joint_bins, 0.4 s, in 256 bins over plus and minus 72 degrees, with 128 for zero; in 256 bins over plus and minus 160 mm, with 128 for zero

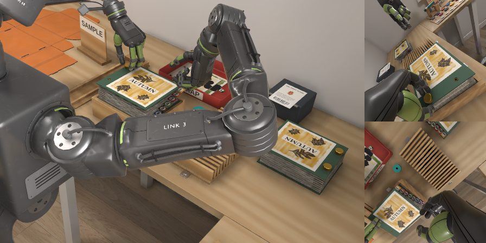R joints 119 57 -100 102 127 -83 133, 433 -157 1021, -6 89 -46, 3 -46 -89, 21, tips 15 29 124, 24 64 125, 6 65 125, -10 40 66, -21 39 60. L joints 93 34 -85 81 119 -72 -49, 507 77 916, 0 0 -100, 6 100 0, 27, tips 15 -26 124, 24 -68 125, 6 -68 126, -10 -42 59, -22 -41 54. Torso joints 302. Base. Camera -381 -716 1632, 66 43 -62, 59 -80 7

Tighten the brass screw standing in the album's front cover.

128 128 128 127 128 128 128 54 128 128 128 128 128 128 128 128 128 128 128 128 128 128 128 147 138 104 160 88 159 225 73 128 128 128 128 128 128 128 128 128 128 129 132 128 129 131 126 128 128 128
